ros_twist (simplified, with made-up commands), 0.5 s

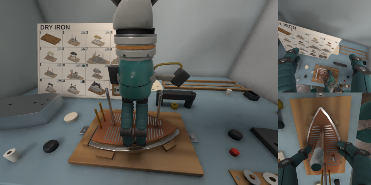R 343 -30 50, -2 -1 -100, -98 22 2, 68, tips 0 -44 145, 12 40 147, -12 43 147. L 537 63 402, 48 -16 -86, -4 -99 16, 126, tips 0 75 145, 12 -74 147, -12 -74 147. Base. Head -8 32. Camera 197 -12 225, 84 -12 -53, -14 -99 0

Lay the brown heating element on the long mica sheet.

right_twist: {linear: {x: 0.000, y: 0.000, z: -0.009}, angular: {x: 0.00, y: 0.00, z: 0.00}}
right_gripper: {position: 0.053}
right_thumb: {thumb_x: 0.000, thumb_y: 0.000, thumb_z: 0.000}
right_index: {index_x: 0.000, index_y: 0.000, index_z: 0.000}
right_middle: {middle_x: 0.000, middle_y: 0.000, middle_z: 0.000}
left_twist: {linear: {x: 0.000, y: 0.000, z: 0.000}, angular: {x: 0.00, y: 0.00, z: 0.00}}
left_gripper: {position: 0.126}
left_thumb: {thumb_x: 0.000, thumb_y: 0.000, thumb_z: 0.000}
left_index: {index_x: 0.000, index_y: 0.000, index_z: 0.000}
left_middle: {middle_x: 0.000, middle_y: 0.000, middle_z: 0.000}
cmd_vel: {linear: {x: 0.000, y: 0.000}, angular: {z: 0.000}}
head: {pan: 0.00, tilt: 0.00}
